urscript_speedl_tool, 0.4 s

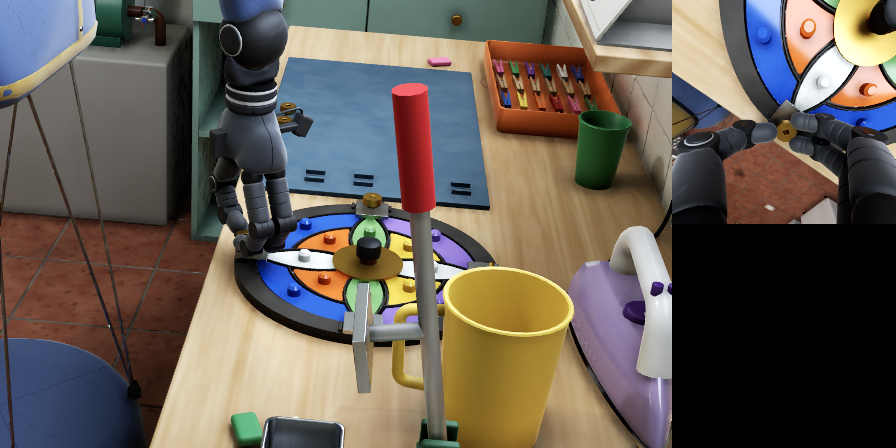R -67 652 1200, 0 100 0, 53 0 -85, 14, tips 0 -19 158, 15 17 160, -15 17 160. Base. Camera 1522, 3 46 89, 100 -7 0

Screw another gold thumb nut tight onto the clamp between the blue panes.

speedl(in_tool([0.002, 0.003, 0.008, 0.01, 0.00, 1.29]), a=5)
rq_move(255)
set_thumb([0.000, 0.014, -0.008])
set_index([0.000, -0.008, -0.002])
set_middle([0.000, -0.007, -0.003])
set_base([0.000, 0.000, 0.000])
